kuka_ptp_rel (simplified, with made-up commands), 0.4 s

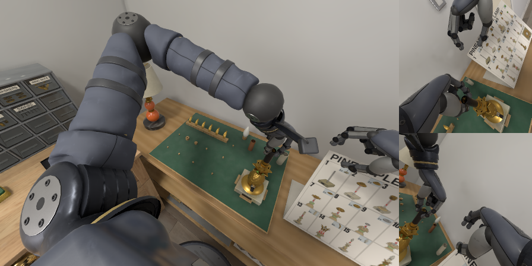R joints 113 62 -107 129 57 -27 48, 502 -94 328, 36 35 -86, 61 61 50, 39, tips 15 20 124, 24 74 125, 6 75 125, -10 40 66, -22 39 60. L joints 121 35 -110 126 73 -58 71, 455 44 266, 1 1 -100, -89 46 -1, 0, tips 6 -36 125, 26 -57 125, 7 -45 69, -10 -42 62, -22 -41 56. Torso joints 658. Base. Camera 112 51 612, 55 44 -71, 63 -78 0

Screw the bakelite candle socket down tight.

R: PTP_REL {A1 0.05, A2 0.10, A3 0.05, A4 0.18, A5 -0.06, A6 -0.10, A7 0.09}
R: GRIP(39.6)
L: PTP_REL {A1 0.08, A2 0.02, A3 0.04, A4 0.17, A5 -0.02, A6 -0.08, A7 0.14}
L: GRIP(3.5)
L: SET_thumb({thumb_x -8.6, thumb_y 16.8, thumb_z 3.3})
L: SET_index({index_x 7.2, index_y -15.3, index_z 5.2})
